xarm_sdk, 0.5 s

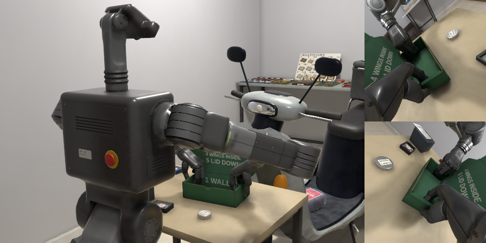R 465 -133 812, 3 0 -100, -7 100 0, 3, tips 15 36 124, 22 55 122, 9 54 122, -10 43 54, -22 42 51. L 450 70 814, 0 0 -100, -10 99 0, 3, tips 15 -33 124, 24 -51 124, 7 -52 124, -10 -43 56, -22 -42 51. Base. Camera -787 -795 1407, 79 58 -22, 58 -81 -4
right.set_servo_cartesian([464.7, -133.1, 812.1, 180.0, 1.9, -175.8])
right.set_gripper_position(30)
right.move_thumb(14.6, 36.1, 123.8)
right.move_index(21.7, 54.6, 122.3)
right.move_middle(8.6, 54.4, 122.5)
right.move_ring(-10.4, 43.4, 54.4)
right.move_little(-22.1, 42.3, 50.8)
left.set_servo_cartesian([450.0, 70.1, 813.9, -180.0, 0.3, -174.1])
left.set_gripper_position(27)
left.move_thumb(15.2, -33.4, 123.8)
left.move_index(24.0, -51.3, 124.2)
left.move_middle(7.2, -51.6, 124.3)
left.move_ring(-9.7, -42.6, 56.2)
left.move_little(-22.2, -41.5, 51.2)
base.move(0.0, 0.0, 0.0)

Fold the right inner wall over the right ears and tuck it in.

right.set_servo_cartesian([464.3, -134.2, 797.3, 179.7, 0.2, -176.2])
right.set_gripper_position(2)
right.move_thumb(18.3, 61.5, 112.8)
right.move_index(21.9, 52.6, 121.4)
right.move_middle(5.9, 46.9, 119.6)
right.move_ring(-10.7, 43.1, 55.6)
right.move_little(-21.5, 42.2, 51.0)
left.set_servo_cartesian([449.4, 70.2, 812.4, -180.2, 0.0, -174.1])
left.set_gripper_position(0)
left.move_thumb(19.9, -70.5, 104.2)
left.move_index(18.7, -34.0, 114.7)
left.move_middle(4.2, -35.5, 115.1)
left.move_ring(-9.9, -41.8, 56.7)
left.move_little(-21.9, -41.7, 51.2)
base.move(0.2, 0.0, 0.0)
